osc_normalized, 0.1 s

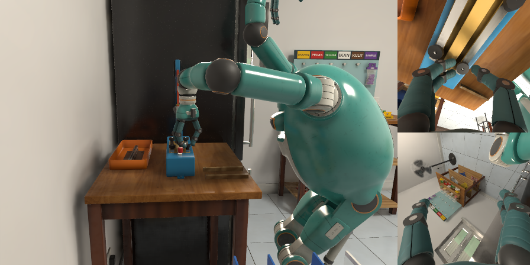R 119 -243 624, -49 -50 -71, 70 26 -66, 126, tips 0 -75 146, 12 74 147, -12 74 147. L 498 135 100, 0 0 -100, -72 -69 0, 28, tips 0 23 145, 12 -22 147, -12 -22 146. Base. Camera 307 1211 381, 13 -97 -21, -99 -14 1

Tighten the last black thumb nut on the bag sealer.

[0.000, 0.000, 0.000, 0.000, 0.000, 0.000, -1.00, 0.000, 0.000, 0.000, 0.000, 0.000, 0.000, 0.000, 0.000, 0.000, 0.003, 0.003, 0.000, 0.004, -0.011, 0.364, 0.56, 0.000, 0.000, 0.000, 0.000, 0.000, 0.000, 0.000, 0.000, 0.000, 0.000, 0.000, 0.000]
